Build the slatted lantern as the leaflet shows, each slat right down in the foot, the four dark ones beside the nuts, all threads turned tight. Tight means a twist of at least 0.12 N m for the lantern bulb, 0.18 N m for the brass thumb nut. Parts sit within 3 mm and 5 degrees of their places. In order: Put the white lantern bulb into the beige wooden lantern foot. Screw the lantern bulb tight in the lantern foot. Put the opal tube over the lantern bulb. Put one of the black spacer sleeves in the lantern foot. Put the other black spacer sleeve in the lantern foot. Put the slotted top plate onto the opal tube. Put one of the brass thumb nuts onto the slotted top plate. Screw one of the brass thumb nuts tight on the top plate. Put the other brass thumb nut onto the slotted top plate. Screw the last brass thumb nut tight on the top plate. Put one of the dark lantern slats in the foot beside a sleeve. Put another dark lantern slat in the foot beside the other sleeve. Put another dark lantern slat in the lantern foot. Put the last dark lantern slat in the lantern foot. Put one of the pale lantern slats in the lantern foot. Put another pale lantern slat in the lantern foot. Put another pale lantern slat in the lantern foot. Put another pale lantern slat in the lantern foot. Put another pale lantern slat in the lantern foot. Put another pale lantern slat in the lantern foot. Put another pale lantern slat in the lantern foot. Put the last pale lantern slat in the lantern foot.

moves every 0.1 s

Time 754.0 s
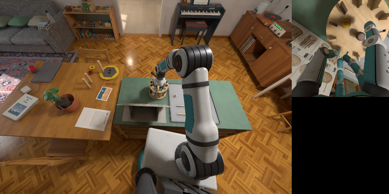C559 R529696393503600503595498469015t500484646i595469642m510511647r491512646l406469643e539560321

R535456503499514499500i515495489m499501500l487496491
R545464504499517498500i511496491l489497492
R552477504500520498500i507498494l491497493
R558493505500522498500l493498495
R560507505500522498500
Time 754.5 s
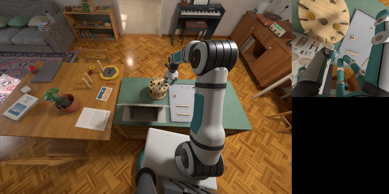C559 R553681396506600501579496439014t500485646i611464630m509512647r491512646l390464631e550553317

R559521505500522498500l498499498
R557529504500521497500i501499499
R556533504501521497500
R555535505502520497500
R554536505502520497500
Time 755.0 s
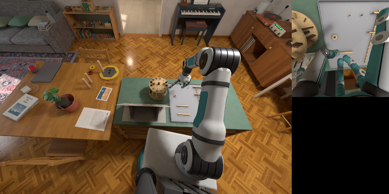C559 R584696399509600498549494413014t500485646i613463629m509512647r491512646l388463629e564566325

R554536504501520497500
R555536504502520497500
R554536505502520497500
R553536505502520496500
R550536504502519496500
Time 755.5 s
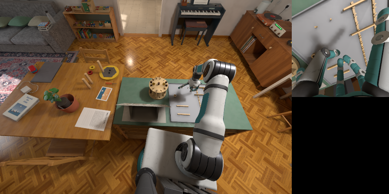C559 R613716402513599496512494401014t500485646i613463629m509512647r491512646l388463629e579588331

R540534503502515497500
R528530502502510498500
R514522501502505499500
R504514500
R500506500501500499500
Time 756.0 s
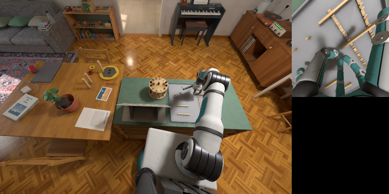C559 R626731403515599495495496400014t500485646i613463629m509512647r491512646l388463629e585605332

hold
hold
hold
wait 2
R499499499
hold
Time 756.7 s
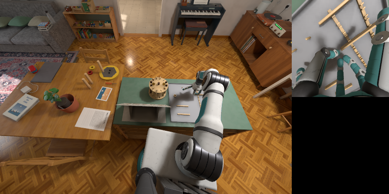C559 R626731403515599496495496400014t500485646i613463629m509512647r491512646l388463629e585605332

hold
hold
R504503499
R508507499
R510510498
R510511499
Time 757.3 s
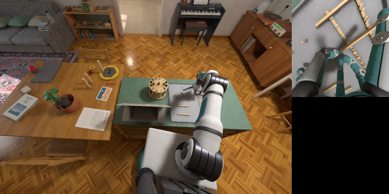C559 R629734403515599496495496400014t500485646i613463629m509512647r491512646l388463629e586609332

R507512498
R503510499
R501508499
R500506499
R500504499
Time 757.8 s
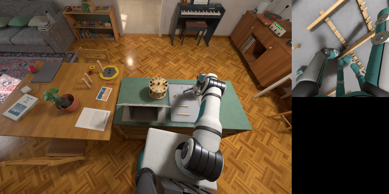C559 R631740403515599495495496400014t500485646i613463629m509512647r491512646l388463629e587616332

R500501499
R500500499
hold
hold
Rt500501500m498498500r501499500
Rt500505500m497496500r503496500
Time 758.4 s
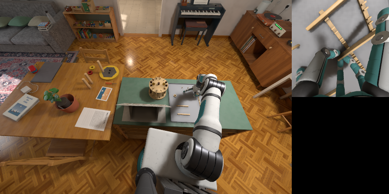C559 R631741403515599496495496400013t500486646i613463629m509511647r492512646l388463629e587616332

Rm497496500
Rt500505500m496495499r503496500
Rt500505500m496495500r503496500
Rt500500499m499499499r504495501
Rt500505497i499501501m496495496r503496497l501500501
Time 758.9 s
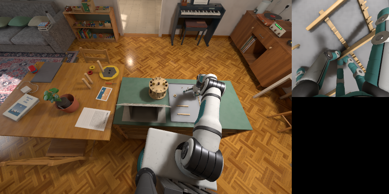C559 R631740403515599496495496400006t500489647i613463629m507509648r493508649l388463629e587616332

Rt500510493i495502505m494492493r506493493l505502504
R500498499t500514491i494502505m491489491r508490490l506502505
R500493499t500513492i494502505m492490493r508491492l506502505
R500488498500499500500i494502505m492490493l506502505
R495483494499494501500i494502505l506502505
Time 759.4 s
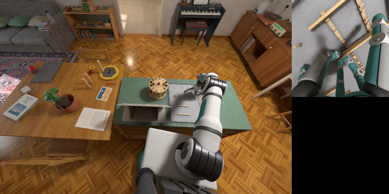C559 R631737402515599496497496400003t500491646i605466635m506508647r494508647l395466636e587614332

R488481488498488501500i494502504r507491493l506502504
R477482481498479502500i494502504l506502504
R468485474497471504500i494502504l506502504
R463486470496467504500i493502504l507502504
R461486469496465504500i493502504m492489492r507492494l507502504
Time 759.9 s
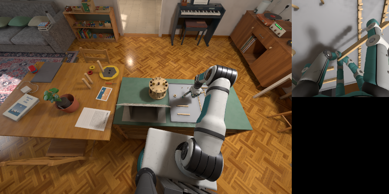C559 R616729390512599497544492411003t500491646i596469642m506508647r494508647l404469642e583592331

R460487469496464504500l507502504
R460487468496464504500i496502502l505502503
R461488468497465504500
R461487469497465504500
R461487469498464504500i498501501
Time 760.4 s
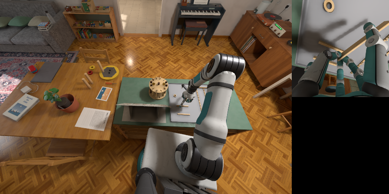C559 R594722374507600498591493459003t500491646i591471644m506508647r494508647l410471645e575573326

R460487469498464504500
R460488468498464503500
R461488469499464503500
R461488470499465504500
R462488473499467504500
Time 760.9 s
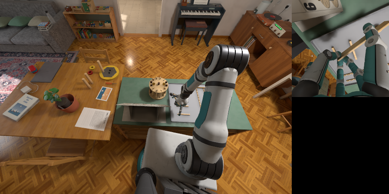C559 R572716358502600500597498524003t500491646i590471645m506508647r494508647l410471645e564560321

R465489486500473503500
R469490501500480502500m491489492r507493495
R476485513500488501500
R483477519
R489464517
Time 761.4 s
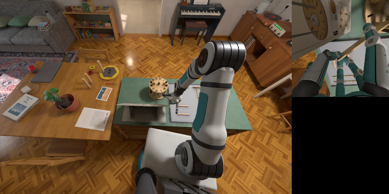C559 R558707362501600500587499549004t500491646i590471645m506508647r494508647l410471645e555554317

R493455513
R493451513
R490453518t499513493m491488491r508490492
R486458525
R484464530
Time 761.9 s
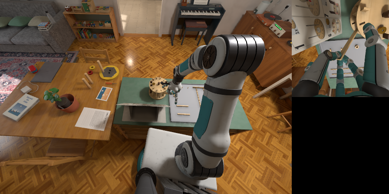C559 R552683373500600500588499548003t500491646i590471645m505508647r493507647l410471645e551544306

R482472533
R482478534
R482485532t499513491m493488491r508491493
R484489529
R489491520
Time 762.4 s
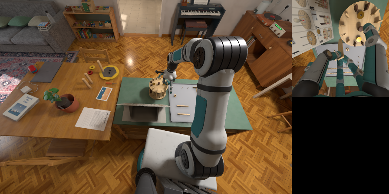C559 R543674390501600500587500548003t500490646i590471645m505507646r493507646l410471645e547547310

R495490509
R501483499500502501500
R505474494500506501500
R505470499501513500500
R503472510501520500500
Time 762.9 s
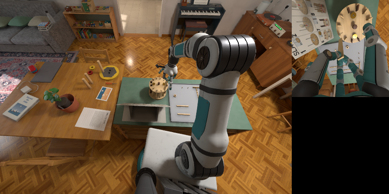C559 R543662392500600501593500536003t500490646i590471645m505507646r493507646l410471645e547544306

R501481524500527500500t499513492m494489492
R500491533499532500500
R500497538500535500500
R500499539500536500500
R501499539501536500500
